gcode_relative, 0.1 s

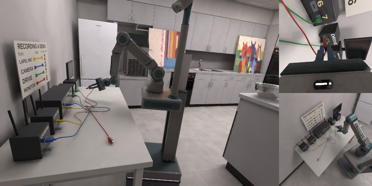R 629 -17 112, 93 -2 -38, 37 -17 92, 10. Base. Camera 212 1207 470, -2 -96 -29, -100 -1 8

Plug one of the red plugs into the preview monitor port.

G91 G1 X8.4 Y-22.5 Z0.1 A-2.1 B-1.3 C-2.8 S0.4
